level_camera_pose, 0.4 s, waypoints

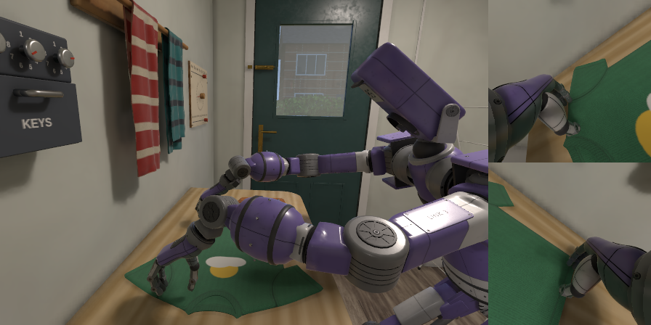R -118 413 906, 0 100 0, -100 0 7, 44, tips 15 17 124, 21 76 125, 4 76 125, -12 77 122. L -149 413 532, 0 100 0, 100 0 -7, 48, tips 15 -16 125, 21 -80 126, 4 -79 125, -12 -80 122. Base. Camera 449, 0 21 98, 100 -2 0
R470603477500600500400500507044t500500500i500500500m500500500r500500500 L463603383500600500600500493048t500500500i500500500m500500500r500500500 B500500500

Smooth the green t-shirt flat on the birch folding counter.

R470606477500600500400500507044i500501500m500499500 L463606383500600500600500493037t501489499i500506500m500502500r500503500
